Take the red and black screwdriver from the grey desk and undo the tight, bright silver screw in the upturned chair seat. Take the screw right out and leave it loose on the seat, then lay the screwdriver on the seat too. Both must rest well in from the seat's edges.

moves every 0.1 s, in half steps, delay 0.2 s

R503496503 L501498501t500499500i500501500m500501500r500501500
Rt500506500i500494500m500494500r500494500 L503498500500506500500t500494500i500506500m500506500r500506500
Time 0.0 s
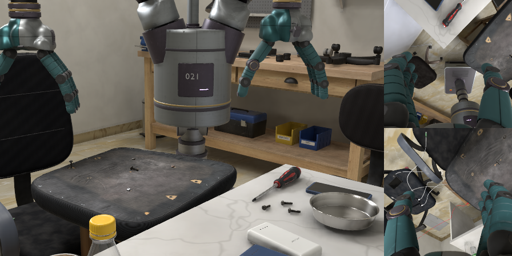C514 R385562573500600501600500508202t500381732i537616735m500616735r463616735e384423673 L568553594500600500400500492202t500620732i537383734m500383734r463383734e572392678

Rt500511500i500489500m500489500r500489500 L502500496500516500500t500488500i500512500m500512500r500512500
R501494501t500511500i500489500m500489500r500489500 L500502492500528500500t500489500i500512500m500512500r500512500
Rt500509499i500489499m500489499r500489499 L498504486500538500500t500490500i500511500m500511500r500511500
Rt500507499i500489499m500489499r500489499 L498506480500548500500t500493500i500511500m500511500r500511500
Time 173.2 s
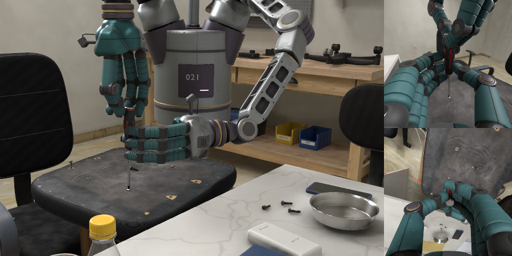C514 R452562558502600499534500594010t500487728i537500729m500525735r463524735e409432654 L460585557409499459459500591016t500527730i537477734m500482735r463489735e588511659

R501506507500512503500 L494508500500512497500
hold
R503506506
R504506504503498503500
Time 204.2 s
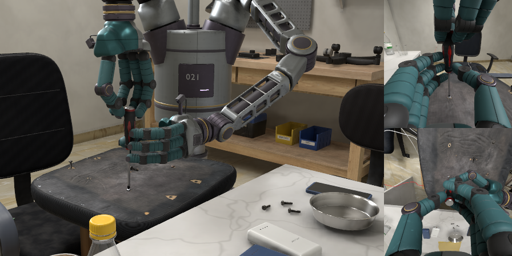C514 R453563557503600498553500585019t500482727i537498728m500530735r463516732e411433653 L459588558427498431431500573017t500525730i537477734m500480735r463490735e599536676

hold
R495536510503498506500 L500524506502506496500
R494530511504508507500 L500518503502512496500
R495524510504514507500 L501512501503516495500
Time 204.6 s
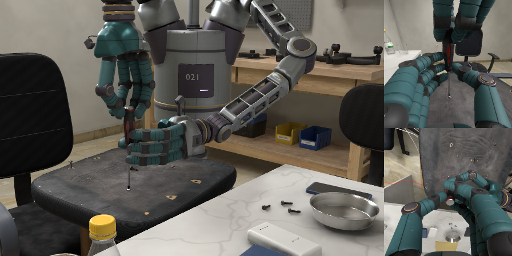C514 R453563557503600498553500585019t500482727i537498728m500530735r463516732e410433653 L459588558427497432432500573017t500526730i537477734m500480735r463490735e598535675

R498520510503516506500 L503506500503516495500
R498518510503516506500 L503506500502516496500
R497520511504516504500 L501506501503516497500
R498520510503518503500 L503506500503516497500
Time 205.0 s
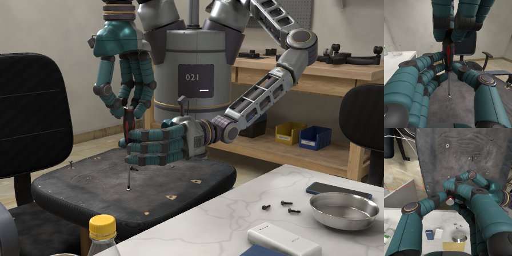C514 R453563558502600499565500576020t500482728i537498728m500529735r463516732e412431653 L459588557419498441441500581017t500526730i537477734m500481735r463490735e597524668

R498520510503518503500 L501506499502514496500
R498520507504510504500 L501506501502508496500
hold
hold
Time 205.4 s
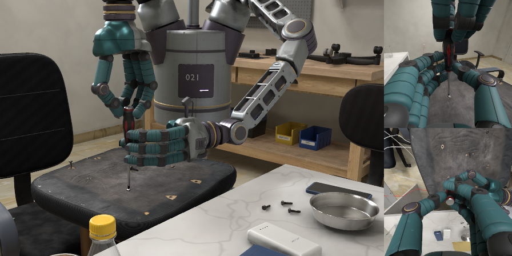C514 R453563558502600499573499568020t500481728i537498728m500529735r463517732e412429654 L459588557414499449449500586017t500526730i537478734m500481735r463490735e593518663

R498520507
Lt500479491i500512496m500516494r500515493
L503502503t500484494i500509497m500513495r500512494
L503498503t500489496i500507498m500510496r500510496
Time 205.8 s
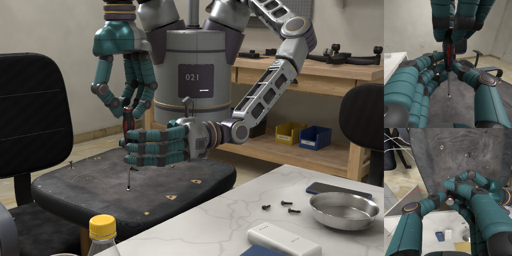C514 R453563558502600499573500568020t500481728i537498728m500529735r463517732e412430654 L459588557414499449449500586017t500526730i537478734m500481735r463490735e593517663

Lt500493498i500504499m500508497r500507497
L501498501500502500500t500495499i500503500m500507498r500506498
L501496501500512500500t500497499i500502499m500506498
L501494499500520497500t500498500i500502500m500505499r500505498
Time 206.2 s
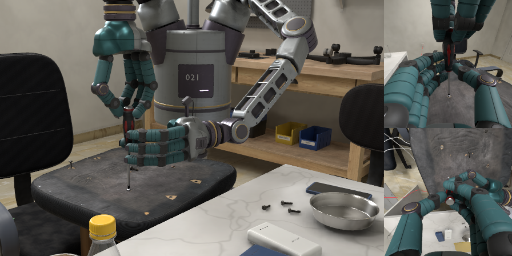C514 R453563558502600499573499568020t500481728i537498728m500529735r463517732e412429654 L459588557414499449449500586018t500527731i537477734m500480735r463489735e593517663

R498520507 L502492496500524497500i500501500r500505498
L502490496500526497500t500498499m500504498r500504498
L500488494501526499500t500498499m500504499
L499486496501522499500r500503498
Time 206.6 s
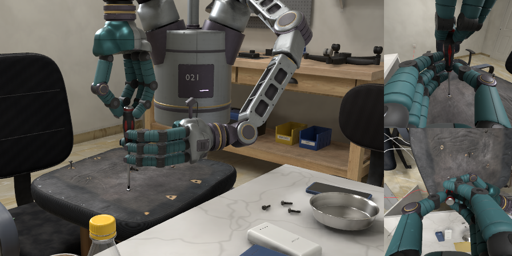C514 R453563558502600499573500568020t500482728i537498728m500529735r463517732e412429654 L460588557407500464464500593020t500529732i537477735m500480736r463489736e584511657

L499490499500514497500m500503499
Lr500503499
L500494503m500502499
hold
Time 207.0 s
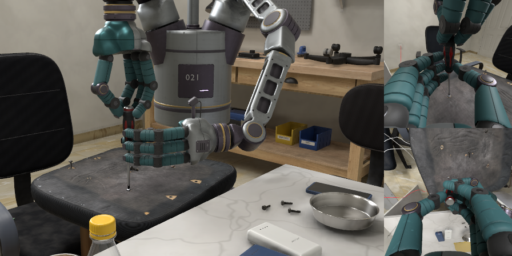C514 R453563558502600499573499568020t500481728i537498728m500529735r463517732e412429654 L460587556403501476476500597020t500529731i537477735m500481735r463489735e575511655

Lt500495499m500503499
Lt500487496i500506498m500507498r500508497
Lt500478491i500511496m500512495r500513494
Lt500474489i500514495m500515494r500516493
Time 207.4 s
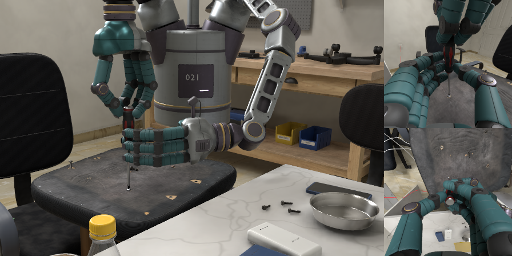C514 R453563558502600499573499568020t500481728i537498728m500529735r463517732e412429654 L460587556403501475475500597019t500528731i537477735m500481735r463489735e575511655

Lm500515494
L501498501t500474489m500515494r500516493
L501502501
hold
hold
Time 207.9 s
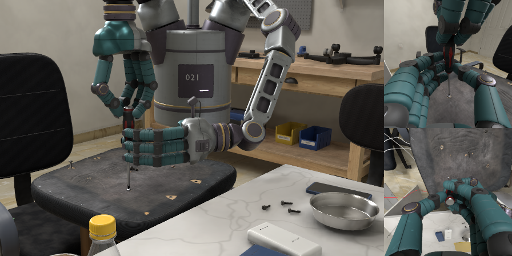C514 R453563558502600499573499568020t500481728i537498728m500529735r463517732e412429654 L459587556403501475475500597017t500527731i537478734m500482735r463490735e575511655

R498510507t500514495m500485496r500490498 L501504501
R498502507t500505498m500495499r500496499 L501506501
R500502506t500499500i500501500m500501500r500501500
R501502507503502503500i500502500
R502496509501512501500t500499499i500503500m500502499r500502500 L504506502
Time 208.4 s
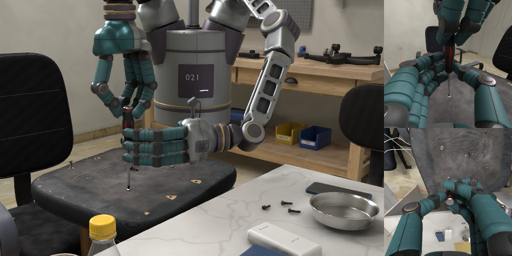C514 R453562558501600499573500568021t500480729i537498728m500530736r463517733e413429654 L459587556403501475475500597017t500527731i537478734m500482735r463490735e575511655

R505490512501524501500t500499499i500503500m500502499r500503500e506502497 L504506502
R508490512501540501500t500494500i500509501m500505499r500509500
R509492510500556500500t500487502i500521504m500506500r500514501
R511496509500570500500t500485503i500524505m500503500r500514501
